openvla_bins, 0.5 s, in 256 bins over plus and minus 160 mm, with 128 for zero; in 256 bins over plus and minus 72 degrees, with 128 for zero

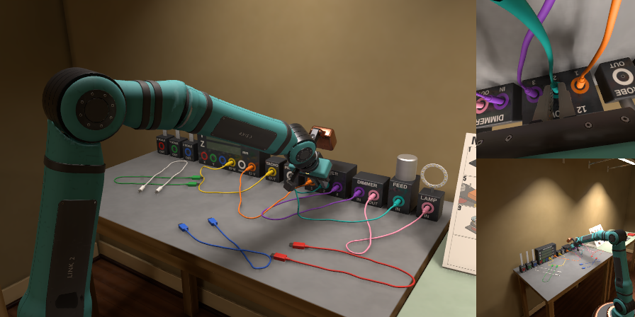R 244 72 1300, 43 49 76, -80 -18 57, 11. Camera 561, -3 -94 -34

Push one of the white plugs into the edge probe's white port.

124 130 124 128 128 128 48
